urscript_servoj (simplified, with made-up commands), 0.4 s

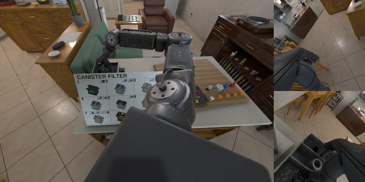R joints 60 85 -61 101 97 -57 -17, 481 -415 999, -5 -3 -100, 87 48 -6, 40, tips 13 14 105, 21 66 105, 5 66 105, -9 36 47, -18 35 43. L joints -19 135 38 104 109 -60 44, 515 242 1244, 0 0 -100, -100 0 0, 81, tips 13 10 103, 18 -89 104, 3 -90 105, -11 -90 102, -24 -88 86. Torso joints 740. Base. Head -63 52. Camera 88 -69 1403, 28 -55 -78, -89 -45 0
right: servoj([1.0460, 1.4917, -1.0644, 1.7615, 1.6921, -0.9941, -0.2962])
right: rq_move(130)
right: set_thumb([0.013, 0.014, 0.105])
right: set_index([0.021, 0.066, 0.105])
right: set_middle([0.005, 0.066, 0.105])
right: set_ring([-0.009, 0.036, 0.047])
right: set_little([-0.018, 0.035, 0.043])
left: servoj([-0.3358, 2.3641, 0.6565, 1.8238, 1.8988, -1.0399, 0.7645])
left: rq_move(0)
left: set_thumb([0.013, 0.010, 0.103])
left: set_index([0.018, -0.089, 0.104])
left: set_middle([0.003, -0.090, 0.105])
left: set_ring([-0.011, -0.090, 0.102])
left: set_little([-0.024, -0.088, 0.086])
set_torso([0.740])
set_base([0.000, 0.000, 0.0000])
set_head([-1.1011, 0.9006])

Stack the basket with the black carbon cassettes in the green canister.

right: servoj([1.0088, 1.5070, -1.0756, 1.7240, 1.8120, -0.9239, -0.3814])
right: rq_move(176)
right: set_thumb([0.017, 0.055, 0.088])
right: set_index([0.018, 0.044, 0.100])
right: set_middle([0.005, 0.045, 0.098])
left: servoj([-0.3357, 2.3621, 0.6557, 1.8239, 1.8984, -1.0397, 0.7631])
set_base([0.000, 0.000, -0.0001])
set_head([-1.0993, 0.9006])
